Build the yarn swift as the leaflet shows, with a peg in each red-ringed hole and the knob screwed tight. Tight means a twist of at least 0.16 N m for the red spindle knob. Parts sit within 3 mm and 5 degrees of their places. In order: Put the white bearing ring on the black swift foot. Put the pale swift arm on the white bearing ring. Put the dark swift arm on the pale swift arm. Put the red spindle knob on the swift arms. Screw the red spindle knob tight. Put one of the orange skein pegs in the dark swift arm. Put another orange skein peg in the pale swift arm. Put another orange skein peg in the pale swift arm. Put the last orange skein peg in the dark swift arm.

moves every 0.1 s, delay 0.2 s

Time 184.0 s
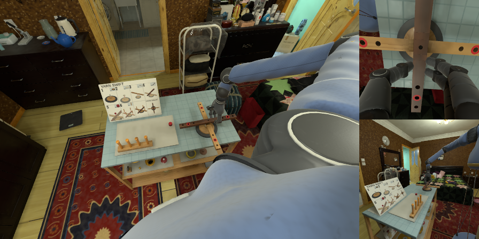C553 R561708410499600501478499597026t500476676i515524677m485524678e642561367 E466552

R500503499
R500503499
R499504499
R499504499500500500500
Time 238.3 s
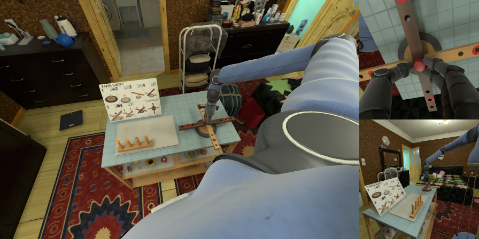C553 R548710408501600498510502600019t500477677i515519678m485518678e633565375 E466552

R500499498499466501500t500496500i500504500m500504500
R500499499499456501500t500492500i500509500m500511500
R499499499499452501500t500495500i500508500m500511500e497498503
R500498499500450501500i500506500m500508500
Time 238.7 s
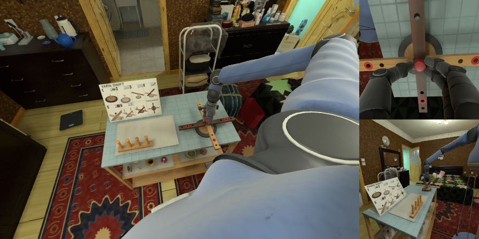C553 R548710408500600498476502597027t500473677i515523678m485522678e633566375 E466552

R500498499500449501500i500502500m500502500
R501498499499449501500
R500499499499450501500e499496502
R500499499499451502500m500499500
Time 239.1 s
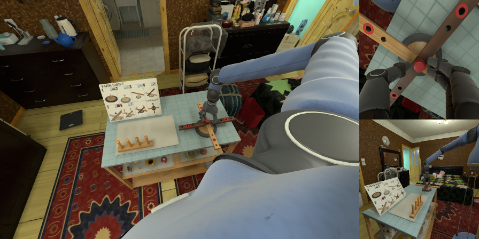C553 R549709408501600498417502556039t500469677i515530678m485531678e633565375 E466552

R500498500500450501500
R500498500500449501500
R499498499500450501500
R500498499499450501500e498498502
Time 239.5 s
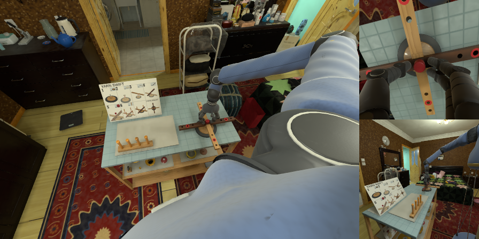C553 R549709408501600498401500488039t500469677i515530678m485530678e633564376 E466552

R500498499499449501500
R499498499500450502500
R499499498500451502500e497498502
R499499499500450501500
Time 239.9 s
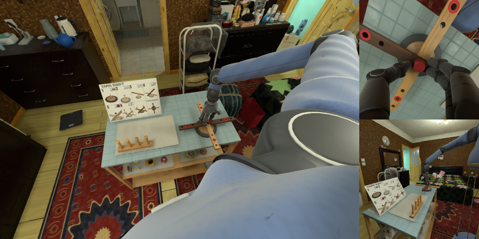C553 R549709408501600498434499425039t500469677i515530678m485530678e632563376 E466552

R498498500500449501500
R499499499499450501500
R499498499499451502500e498497502
R499498498500450502500
